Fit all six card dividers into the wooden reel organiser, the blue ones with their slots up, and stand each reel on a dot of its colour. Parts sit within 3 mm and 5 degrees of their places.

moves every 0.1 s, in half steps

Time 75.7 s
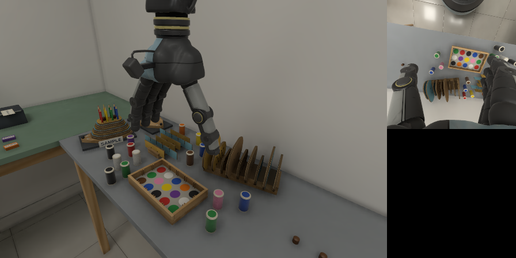C527 R489548343500600500419500559152t500408676i530590678m500590678r470590678e438403271

hold
Ri500503499r500503499
Ri500513494r500513494
Ri500520490r500520490
Ri500528483r500528483
Ri500522485r500522485
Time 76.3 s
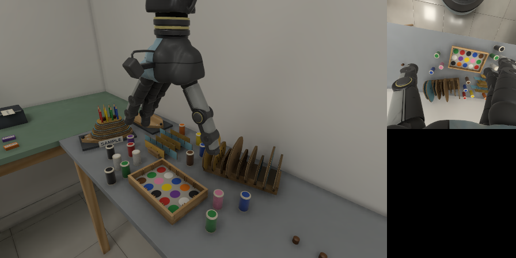C527 R489548343500600500419500559152t500407676i530615665m500590678r470615665e438403271

Ri500512491r500512491
Ri500506495r500506495
hold
hold
R497496510500492500500t500504500i500502498m500497500r500502498
R494492526502480501500t500507500m500493500
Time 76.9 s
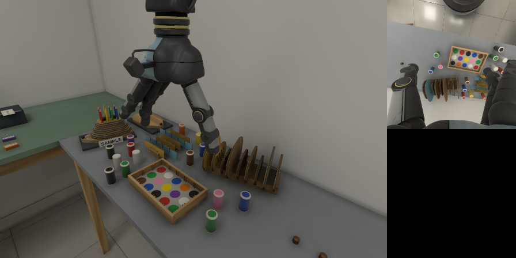C527 R488548344500600500418500558152t500408676i530623659m500589678r470623659e438403271

R490490547501470503500t500510500m500490500
R487492565501466503500t500510499m500490499
R485496584502466501500t500510499m500490499
R478498597502466501500t500508500m500490500
R477498605501466503500t500507500m500490500
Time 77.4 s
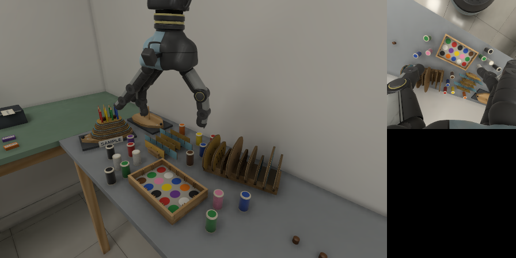C527 R484546364498600501405497530125t500424676i530622659m500572678r470622659e443408278

R477498609499466502500t500506500m500489500
R478502612501468503500t500507500m500489500
R478500612502468501500t500507500m500488500
R478500610502468501500t500508500m500488500
R476500611502466501500t500508500m500488500
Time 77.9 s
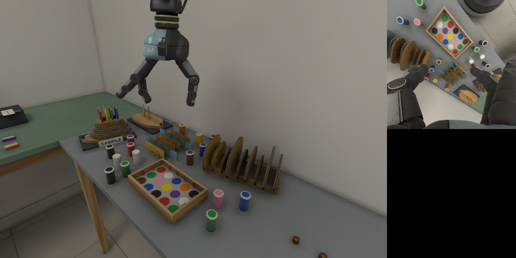C527 R479546392496600499400496501097t500433676i530622659m500554678r470622659e450419294

R476504611501466503500t500509500m500489500
R476508611501468503500t500509499m500489500
R478522606502468501500t500509499m500489500
R478540601502468501500t500509500m500488500
R483562588502466501500t500510500m500488500
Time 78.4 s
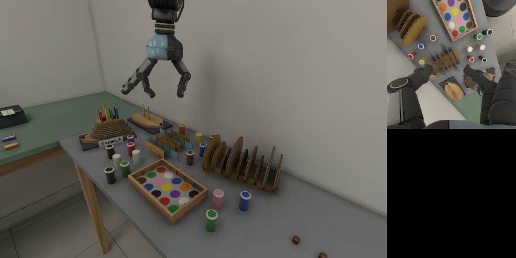C527 R473551419494600498404493472069t500445676i530622659m500537678r470622659e455436313

R486582573502466501500t500510500m500488500
R489596557502468501500t500511500m500488500
R490604542500468500500t500512500m500488500
R495608529500468500500t500512500m500488500
R497608519500466500500t500512500m500490500
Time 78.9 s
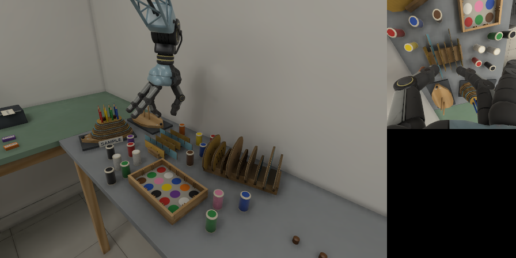C527 R470577431493600495417492445035t500461676i530622659m500520678r470622659e458458329

R500598509501466503500t500512500m500495500
R500586504501466503500t500512500m500496500
R499568502500474500500t500512500m500498500
R499550502500482500500t500512500
R500532500t500501499m500498499
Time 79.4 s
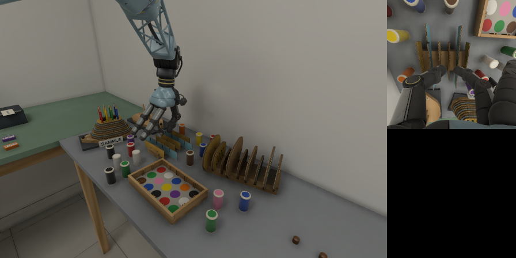C527 R470594432493599493431490428015t500476676i530622659m500515678r470622659e460472334

R501514498t500502499i500501499m500493498r500501499
R501502498501500498500t500502500i500502498m500501500r500502498
Rt500504501m500502501
Ri500503497r500503497
Rt500504500 B502500500
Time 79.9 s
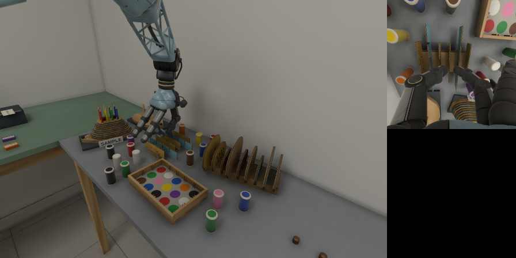C527 R470596432494600493432491427011t500480676i530621660m500514678r470621660e460473335

Rt500503499i500502498m500495498r500502498 B511500500
R500500500t500503500i500505496m500500499r500505496 B525500500
Rm500501500 B537500500
R501504503499500502500i500504496r500504496 B537500500
R500500500i500501499r500501499 B525500500
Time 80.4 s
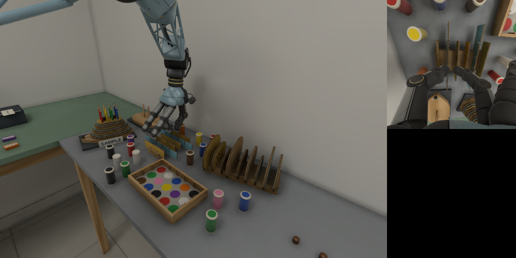C527 R478596442494600493432490427008t500483676i530625657m500514678r470625657e468473345

hold
hold
hold
hold
hold
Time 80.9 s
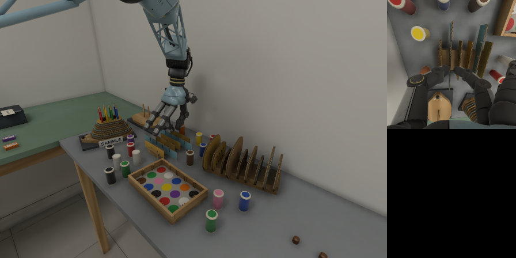C527 R479596444493600493432490427008t500483676i530625657m500514678r470625657e469473346

hold
R500512500
R500528500
R500540500500498500500
R502538501
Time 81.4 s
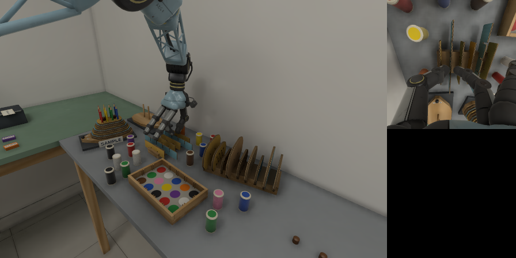C527 R479601444493600493433490427008t500483676i530625657m500514678r470625657e470476347

R500532500
R500524500
R500512500t500499500
hold
Rt500497501
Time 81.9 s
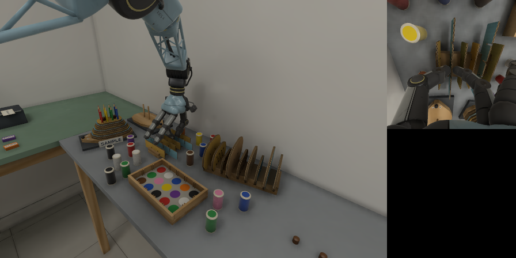C527 R479605444493600493433490427003t500486675i530625657m500513677r470625657e470479348

Rt500496501
Rm500503501
Rt500501501m500499501
Rt500503501m500497501
hold
Rt500499500m500501500
Rt500502499i500498502m500495498r500498502
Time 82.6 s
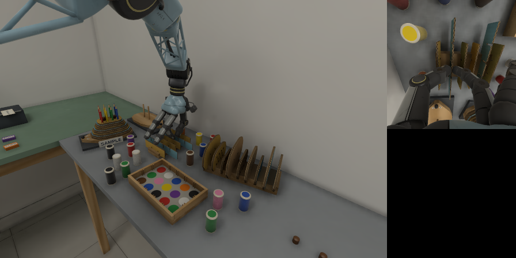C527 R479605444493600493433490427000t500487676i530625657m500511678r470625657e470479348

Rt500506497i500494505m500490495r500494505
Rt500508496i500493506m500486494r500493506
Ri500493506r500493506
R500492500t500508497i500492506r500492506
R500474500i500492506r500492506
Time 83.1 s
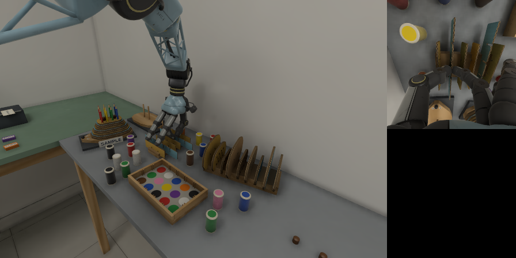C527 R479605444493600493433490427000t500488675i530616664m500509677r470616664e470479348

R502454492i500492506r500492506
R502442474i500492505r500492505
R504444446
R505452418501502503500
R505468395i500496502r500496502
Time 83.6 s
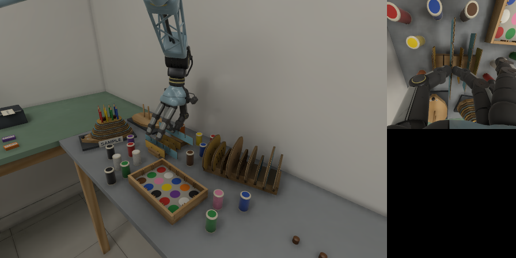C527 R480593434494600494432491427000t500488675i530605671m500509677r470605672e472465339

R506482385501502503500i500494503r500494503
R505490384
R505496382501502503500i500495502r500495502
R505498382i500496502r500496502
R506500380501502503500i500496502r500496502
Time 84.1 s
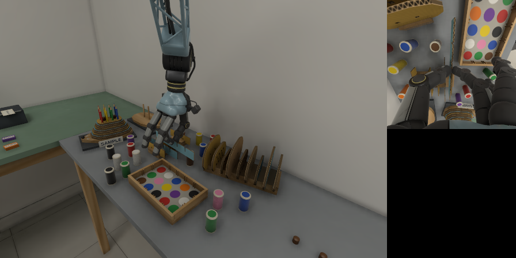C527 R481591405492600496431492428000t500488675i530598675m500509677r470598675e477446320

R505500386
R506502394
R505508409499502502500
R504516428500502504500
R503520450
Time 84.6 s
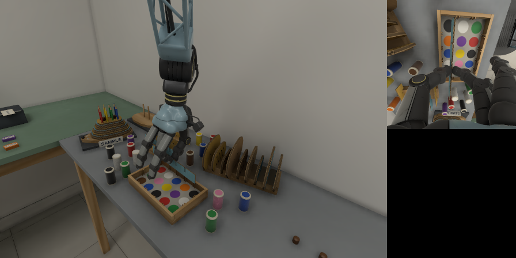C527 R482591382492600497430492429000t500488675i530596676m500509677r470596676e480437304

R502522474
R498518490
R499510497
hold
hold
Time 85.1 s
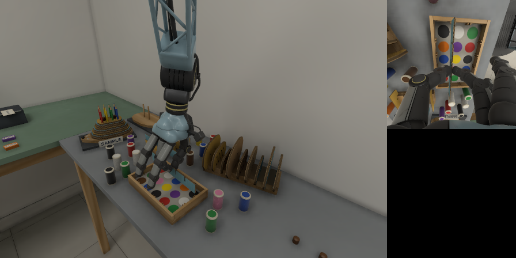C527 R482595376490599497430491429000t500488675i530596676m500509677r470596676e481438303

hold
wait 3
R500506504497500501500
R499512506496498504500
R500514504496498504500
R500512500
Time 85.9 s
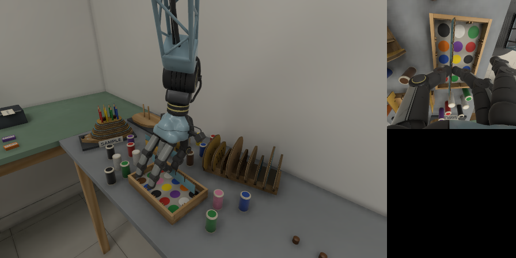C527 R482597377488599494431487428000t500488675i530596676m500509677r470596676e483441305

R499508497
R496506498
hold
R496502496
R496500496
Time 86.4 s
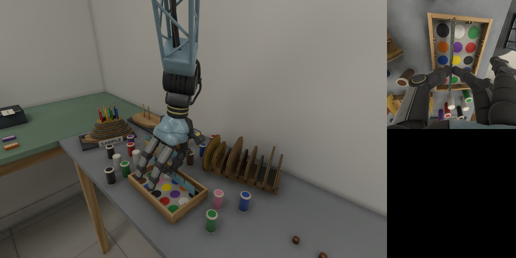C527 R482599377488599494431487428000t500488675i530596676m500509677r470596676e483442305

R496502496
R501502498
R502504501
R504506502498498499500
R501506503497500496500
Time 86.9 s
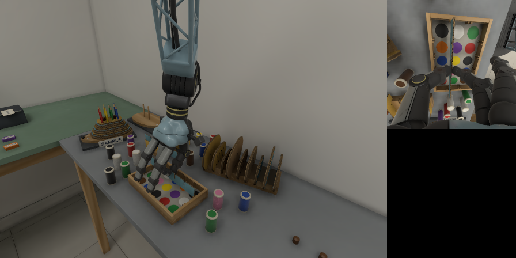C527 R482599376488599494431487428000t500488675i530596676m500509677r470596676e483442306

R501506503497502496500
R503502504497504496500
R504500502498504499500
R503500504500504500500
R500500500500500500500
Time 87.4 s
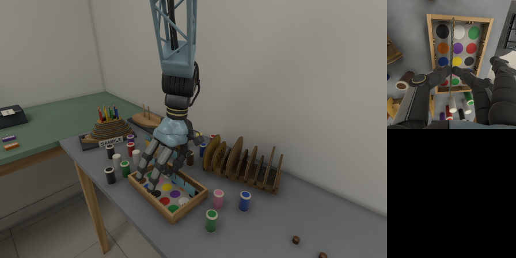C527 R482600377490599492430487430000t500488675i530596676m500509677r470596676e482443308

R498502499498496499500
R497502496
R495502497499496497500
R498500499
R499500502498500499500
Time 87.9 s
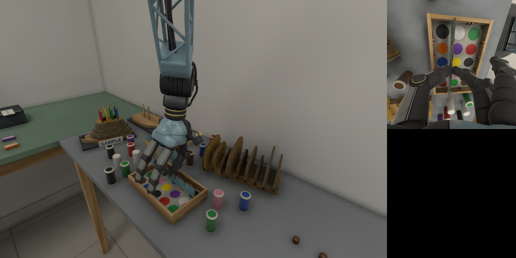C527 R482601376491599491431488428000t500488675i530596676m500509677r470596676e481442309

R501502503498502499500
hold
hold
hold
hold
R498504499503500499500
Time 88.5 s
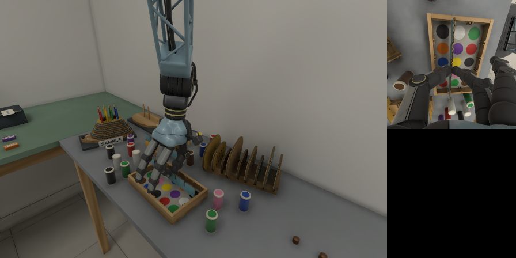C527 R482601377492599490431487429000t500488675i530596676m500509677r470596676e481443310

R498508499504500497500
R498512499
R500514500
R500516500
R499514502
